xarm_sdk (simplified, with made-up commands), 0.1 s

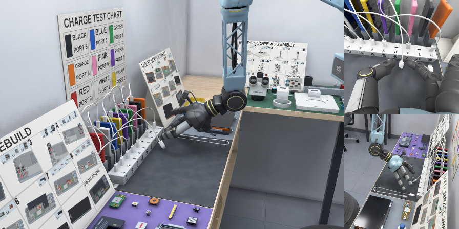R 738 -62 74, 82 -11 -56, -14 -99 0, 27, tips 0 -26 176, 30 123 158, 0 24 178, -30 125 157. Base. Camera 640 1053 574, 7 -93 -36, -100 -8 1
arm.set_servo_cartesian([737.8, -62.3, 74.4, 179.8, -55.7, -7.7])
arm.set_gripper_position(151)
arm.move_thumb(0.0, -26.4, 176.0)
arm.move_index(30.3, 123.4, 158.2)
arm.move_middle(0.0, 24.0, 178.1)
arm.move_ring(-30.3, 124.6, 156.7)
base.move(0.0, 0.0, 0.0)

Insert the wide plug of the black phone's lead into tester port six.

arm.set_servo_cartesian([724.2, -58.5, 77.3, 179.8, -55.7, -11.7])
arm.set_gripper_position(153)
arm.move_thumb(0.0, -26.8, 176.3)
arm.move_index(30.3, 125.2, 157.2)
arm.move_middle(0.0, 24.3, 178.2)
arm.move_ring(-30.3, 124.6, 156.5)
